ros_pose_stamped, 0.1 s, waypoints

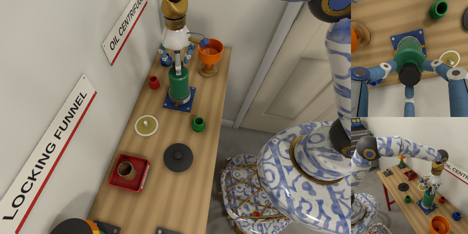R 472 -321 197, 0 0 -100, 86 51 0, 52, tips 0 -34 146, 29 17 147, -29 17 147. Base. Camera 474 164 665, 3 -51 -86, -100 4 -6
pose: {position: {x: 0.4722, y: -0.3209, z: 0.1967}, orientation: {x: 0.493, y: 0.870, z: 0.002, w: 0.000}}
gripper: {position: 0.0516}
thumb: {thumb_x: 0.0000, thumb_y: -0.0336, thumb_z: 0.1463}
index: {index_x: 0.0294, index_y: 0.0171, index_z: 0.1467}
middle: {middle_x: -0.0293, middle_y: 0.0168, middle_z: 0.1466}
base: {forward: 0.0000, left: 0.0000, turn_left: 0.000}

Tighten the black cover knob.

pose: {position: {x: 0.4722, y: -0.3207, z: 0.1964}, orientation: {x: 0.273, y: 0.962, z: 0.002, w: 0.000}}
gripper: {position: 0.0518}
thumb: {thumb_x: 0.0000, thumb_y: -0.0329, thumb_z: 0.1457}
index: {index_x: 0.0295, index_y: 0.0171, index_z: 0.1469}
middle: {middle_x: -0.0288, middle_y: 0.0171, middle_z: 0.1467}
base: {forward: 0.0003, left: 0.0006, turn_left: -0.001}
